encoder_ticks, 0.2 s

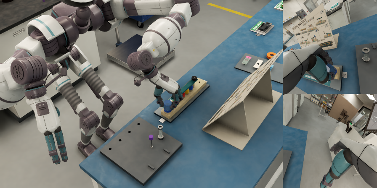R joints 125 74 -54 100 -114 101 -134, 702 -563 296, 0 1 -100, 86 -50 -1, 119, tips 21 -14 152, 30 130 154, 6 130 155. L joints 140 20 -99 106 69 -99 117, 735 -41 80, 0 -1 -100, -83 -56 1, 27, tips 21 -33 153, 33 -79 154, 9 -81 154. Torso joints 291. Base. Camera 1399 -837 1116, -53 51 -68, 74 67 -7
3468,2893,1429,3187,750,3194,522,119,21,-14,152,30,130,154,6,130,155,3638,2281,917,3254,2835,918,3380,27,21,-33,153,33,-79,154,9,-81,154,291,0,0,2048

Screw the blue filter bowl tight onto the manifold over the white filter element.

3468,2892,1429,3187,749,3195,522,119,21,-14,152,30,130,154,6,130,155,3636,2299,918,3270,2816,955,3324,12,22,-44,150,32,-74,152,8,-75,152,291,0,0,2048
